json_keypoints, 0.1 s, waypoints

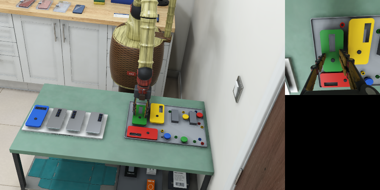R 530 113 45, 0 0 -100, -8 100 0, 50. Base. Camera 1853 208 1220, -78 -6 -62, -14 99 9
{"arm": {"points": [529.2, 112.4, 164.6, 532.6, 77.8, 44.5, 526.7, 147.4, 44.6]}, "base": [0.0, 0.0, 0.000]}

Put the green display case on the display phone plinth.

{"arm": {"points": [528.6, 106.1, 163.3, 533.1, 71.2, 43.4, 526.5, 140.5, 43.2]}, "base": [0.8, -0.7, 0.000]}
